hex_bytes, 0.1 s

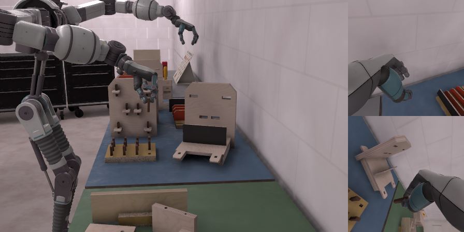R -106 309 1390, 13 79 -60, 99 -14 3, 0, tips 21 47 153, 24 72 154, 9 55 79. L 91 150 2375, 3 88 -47, -100 1 -5, 42, tips 21 -27 153, 34 -89 154, 9 -89 154. Base. Camera 565, 0 26 96, 100 1 0

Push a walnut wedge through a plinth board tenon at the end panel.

74D828715800800800FFF800800800800800800800800800800800800800800800A53800800800800800800800800800800800800
